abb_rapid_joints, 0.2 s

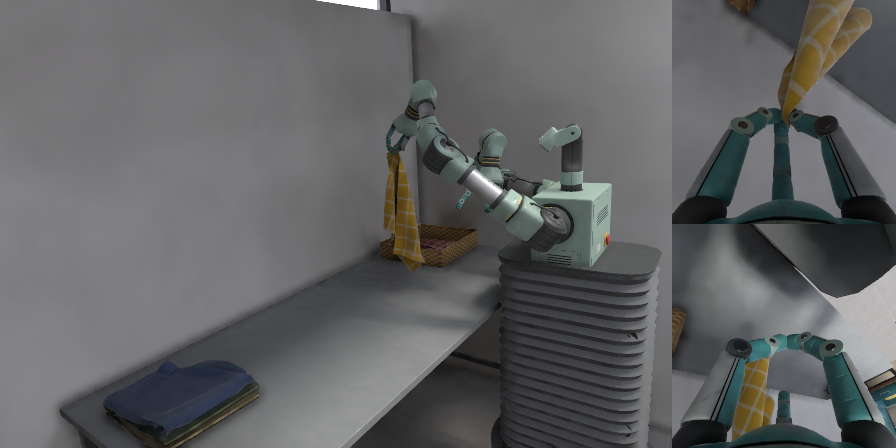R joints 99 8 -49 119 -122 144 146, 297 13 1093, 2 21 -98, -15 97 20, 58, tips 0 -3 143, 5 7 144, -86 49 137. L joints 129 18 -76 61 -136 124 151, 599 125 1320, 61 -8 -79, -67 47 -57, 0, tips 0 7 148, 6 -7 148, -4 -6 147. Torso joints 268. Base. Camera -371 1634 1492, 63 -74 -24, -77 -63 -8
T_ROB_R: MoveAbsJ [99.3,7.5,-48.6,119.3,-122.4,143.8,145.6], vmax, fine, tool0;
T_ROB_R: g_MoveTo 57.6;
T_ROB_R: Set_thumb [0.0,-3.2,143.1];
T_ROB_R: Set_index [5.0,6.9,143.8];
T_ROB_R: Set_middle [-85.6,49.3,137.1];
T_ROB_L: MoveAbsJ [129.4,18.3,-76.3,61.1,-135.5,123.9,151.3], vmax, fine, tool0;
T_ROB_L: g_MoveTo 0.0;
T_ROB_L: Set_thumb [0.0,6.7,147.6];
T_ROB_L: Set_index [5.7,-7.0,147.8];
T_ROB_L: Set_middle [-4.2,-6.5,147.2];
Set_torso [268.3];
Set_base [0.0,0.0,0.0];

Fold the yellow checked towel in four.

T_ROB_R: g_MoveTo 42.7;
T_ROB_R: Set_thumb [0.0,1.9,140.3];
T_ROB_R: Set_index [-2.5,-1.6,138.6];
T_ROB_R: Set_middle [-85.5,49.3,137.1];
T_ROB_L: MoveAbsJ [129.6,18.2,-76.4,60.9,-135.6,124.1,151.4], vmax, fine, tool0;
T_ROB_L: g_MoveTo 54.4;
T_ROB_L: Set_thumb [0.0,-29.1,119.3];
T_ROB_L: Set_index [-33.4,19.0,104.3];
T_ROB_L: Set_middle [32.8,19.3,104.4];
Set_base [0.0,-0.1,0.0];
